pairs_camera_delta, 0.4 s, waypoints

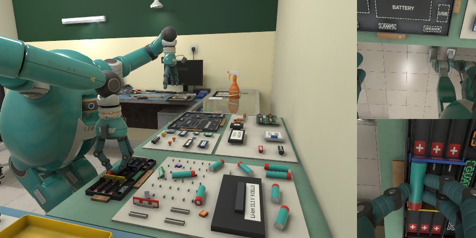R -183 136 709, 1 97 24, 98 3 -17, 12, tips 0 -15 145, 12 16 146, -12 13 146. L -40 -171 1231, 2 97 24, -29 23 -93, 126, tips 0 75 145, 12 -74 147, -12 -74 147. Base. Camera 327, -2 -97 -24

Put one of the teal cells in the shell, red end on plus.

R: position x=+0 y=-3 z=-1 grip=+1 thumb thumb_x=+0 thumb_y=-1 thumb_z=+0 index index_x=+0 index_y=+2 index_z=+0 middle middle_x=+0 middle_y=+2 middle_z=+0 | L: position x=+0 y=+0 z=+0
